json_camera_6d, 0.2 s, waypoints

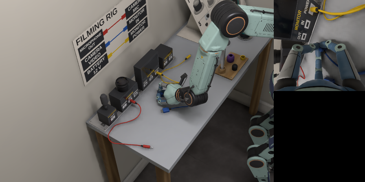R 107 7 1750, -49 -6 87, 43 85 30, 6, tips 0 -9 142, 12 3 144, -12 3 143. Base. Camera 1309, -9 -68 -73
{"arm": {"position": [0.107, 0.007, 1.750], "rotation": [0.754, -0.525, 0.395, 0.433, 0.849, 0.304], "gripper": 0.006, "thumb": [0.000, -0.009, 0.142], "index": [0.012, 0.003, 0.144], "middle": [-0.012, 0.003, 0.143]}, "base": [0.000, 0.000, 0.000]}

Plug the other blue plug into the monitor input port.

{"arm": {"position": [0.107, 0.000, 1.744], "rotation": [0.754, -0.525, 0.394, 0.433, 0.849, 0.303], "gripper": 0.016, "thumb": [0.000, -0.015, 0.142], "index": [0.018, 0.008, 0.143], "middle": [-0.018, 0.007, 0.143]}, "base": [0.000, 0.000, 0.000]}
